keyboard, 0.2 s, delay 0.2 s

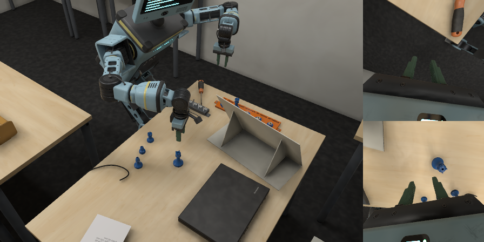R 1 1028 994, -1 100 0, -30 0 -95, 45. L 242 1035 1580, 0 100 0, -93 0 36, 34. Base. Camera 1898, 0 69 73, 100 0 0

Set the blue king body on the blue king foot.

R> f12 s17
